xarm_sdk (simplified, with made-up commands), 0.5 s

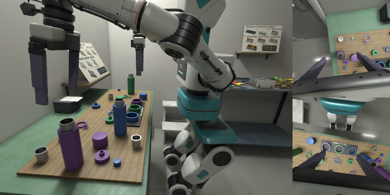R 374 23 270, -1 0 -100, 5 100 0, 128. L 583 413 271, 17 -1 -98, -4 -100 0, 128. Base. Camera 337 800 394, 0 -94 -33, -100 -1 2
right.set_servo_cartesian([373.6, 22.8, 270.2, 179.8, -0.6, 177.3])
right.set_gripper_position(850)
left.set_servo_cartesian([583.4, 413.0, 270.6, -180.0, -10.0, -2.2])
left.set_gripper_position(850)
base.move(0.0, 0.0, 0.0)

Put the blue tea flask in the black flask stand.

right.set_servo_cartesian([401.8, 107.0, 243.8, 179.5, -11.4, 139.8])
right.set_gripper_position(545)
left.set_servo_cartesian([578.9, 421.4, 205.7, -179.8, -10.0, -2.3])
left.set_gripper_position(548)
